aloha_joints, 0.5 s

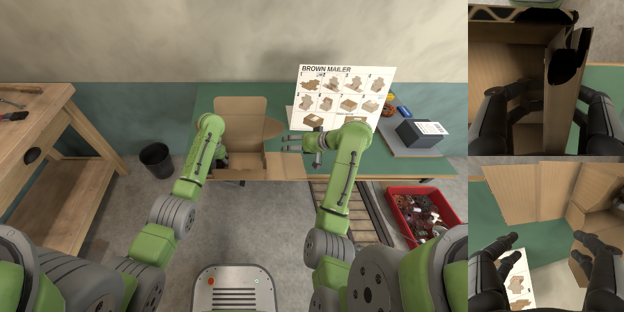R joints 19 -12 53 83 70 -122 -57, 564 -243 125, 51 31 -80, -9 95 31, 88, tips 19 -52 146, 18 52 147, -18 52 147, -18 -52 147. L joints -14 7 52 43 43 -126 -31, 556 81 0, 1 2 -100, 0 100 2, 5, tips 18 12 129, 18 -9 129, -18 -9 129, -18 12 129. Torso joints 665. Base. Head 0 54. Camera 104 -1 702, 58 0 -81, 0 -100 0
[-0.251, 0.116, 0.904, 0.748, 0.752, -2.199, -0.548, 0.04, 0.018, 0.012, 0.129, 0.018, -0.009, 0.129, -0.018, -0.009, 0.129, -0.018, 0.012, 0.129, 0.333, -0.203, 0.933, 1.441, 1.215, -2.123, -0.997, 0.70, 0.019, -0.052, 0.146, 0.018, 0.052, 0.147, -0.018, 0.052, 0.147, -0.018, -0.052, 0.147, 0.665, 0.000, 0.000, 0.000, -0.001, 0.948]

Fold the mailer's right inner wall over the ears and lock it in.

[-0.251, 0.124, 0.885, 0.737, 0.745, -2.188, -0.554, 0.00, 0.018, 0.006, 0.125, 0.018, 0.002, 0.123, -0.018, 0.002, 0.123, -0.018, -0.002, 0.122, 0.253, 0.050, 0.717, 1.369, 1.012, -1.771, -1.410, 0.70, 0.018, -0.053, 0.146, 0.018, 0.052, 0.147, -0.018, 0.052, 0.146, -0.018, -0.052, 0.147, 0.665, 0.000, 0.000, 0.000, -0.002, 0.948]
